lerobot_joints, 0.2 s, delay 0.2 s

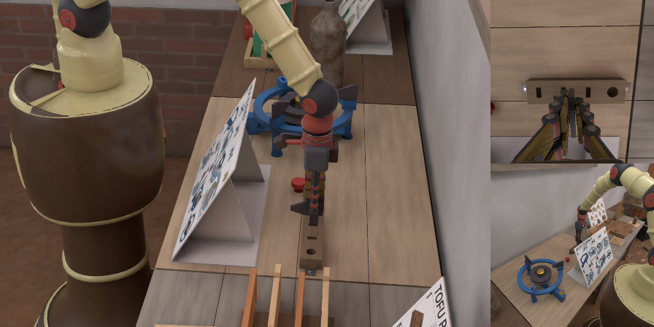R joints 46 35 32 74 1 40 -29, 487 -462 102, 0 1 -100, -30 -95 -1, 7. Torso joints 266. Base. Camera 34 -1793 1130, 18 82 -55, 97 -22 -1
{"j1.pos": 45.5, "j2.pos": 34.5, "j3.pos": 31.7, "j4.pos": 73.8, "j5.pos": 1.0, "j6.pos": 39.9, "j7.pos": -28.6, "grip.pos": 5, "t1.pos": 265.9, "forward.pos": 0.0, "left.pos": 0.0, "turn_left.pos": 0.0}

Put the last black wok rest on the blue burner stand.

{"j1.pos": 37.4, "j2.pos": 28.7, "j3.pos": 33.2, "j4.pos": 79.4, "j5.pos": 0.6, "j6.pos": 39.1, "j7.pos": -35.7, "grip.pos": 0, "t1.pos": 265.9, "forward.pos": 0.0, "left.pos": 0.0, "turn_left.pos": 0.0}
